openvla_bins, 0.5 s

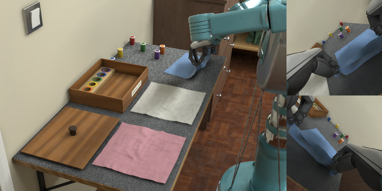R 325 -221 1831, 0 85 53, -93 -19 31, 0, tips 16 41 125, 21 54 124, 5 49 126. L 244 -146 1684, -1 85 53, 93 20 -30, 0, tips 14 -42 124, 23 -51 126, 5 -49 125. Base. Camera 845, 1 -85 -53

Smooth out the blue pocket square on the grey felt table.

113 124 137 126 134 125 0 128 128 128 128 128 128 128 128 128 106 124 139 125 134 124 1 128 128 128 128 128 128 128 128 128 128 128 128
